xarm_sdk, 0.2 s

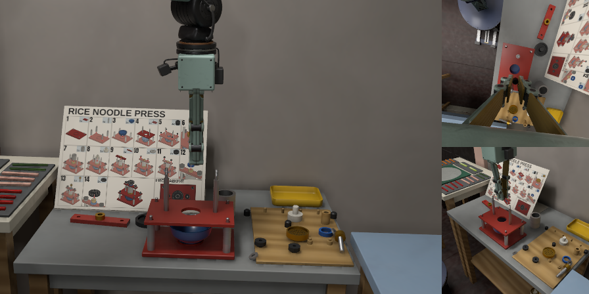R 666 199 1000, 2 1 -100, 36 93 1, 16. Camera 194 -965 1406, 40 87 -30, 91 -41 3
arm.set_servo_cartesian([665.6, 199.3, 999.9, 179.3, 1.1, 158.6])
arm.set_gripper_position(77)

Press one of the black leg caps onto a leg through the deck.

arm.set_servo_cartesian([612.6, 193.4, 997.4, 179.9, 0.1, 159.4])
arm.set_gripper_position(39)
